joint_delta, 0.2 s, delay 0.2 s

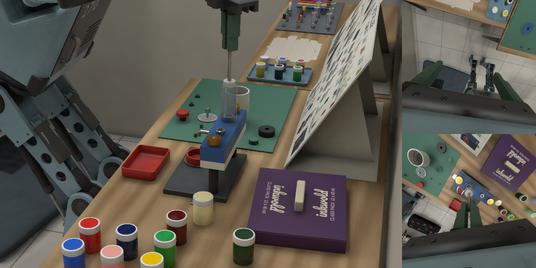R joints 137 51 -92 66 -85 107 -32, 579 -442 281, 0 -1 -100, 74 -68 1, 7. L joints 153 54 -84 119 127 -108 73, 353 238 357, 0 0 -100, 0 -100 0, 110. Torso joints 391. Camera 849 -1649 703, -23 86 -45, 96 26 1

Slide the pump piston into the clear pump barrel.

R497502500503500497501493
